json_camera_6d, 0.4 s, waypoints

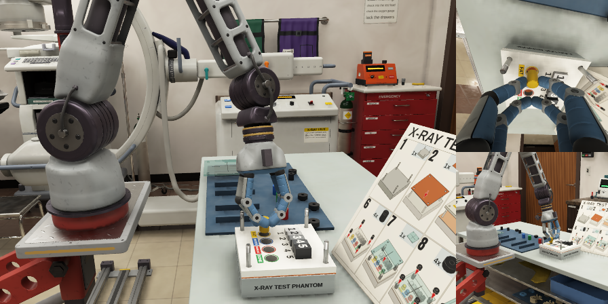R 73 130 708, 9 100 -1, 98 -9 19, 14, tips 18 -14 147, 18 17 147, -18 5 143, -18 -7 144. Base. Camera 405, -3 -96 -26
{"arm": {"position": [0.073, 0.130, 0.708], "rotation": [-0.191, 0.031, 0.981, 0.977, -0.088, 0.193], "gripper": 0.014, "thumb": [0.018, -0.014, 0.147], "index": [0.018, 0.017, 0.147], "middle": [-0.018, 0.005, 0.143], "ring": [-0.018, -0.007, 0.144]}, "base": [0.000, 0.000, 0.000]}

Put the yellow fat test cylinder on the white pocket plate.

{"arm": {"position": [0.073, 0.132, 0.710], "rotation": [-0.193, 0.024, 0.981, 0.977, -0.084, 0.194], "gripper": 0.000, "thumb": [0.018, -0.001, 0.142], "index": [0.018, -0.003, 0.139], "middle": [-0.018, -0.004, 0.139], "ring": [-0.018, 0.002, 0.139]}, "base": [0.000, 0.000, 0.000]}
